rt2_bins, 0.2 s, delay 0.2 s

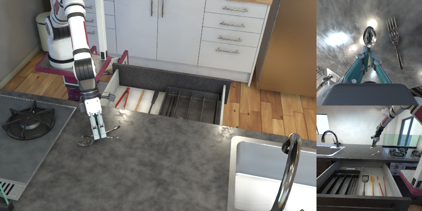R 850 396 939, 28 24 -93, -82 -44 -36, 5. Camera 1664 768 1803, -76 -14 -64, -21 98 3

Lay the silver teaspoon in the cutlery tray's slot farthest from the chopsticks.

0 96 152 127 126 127 145 254
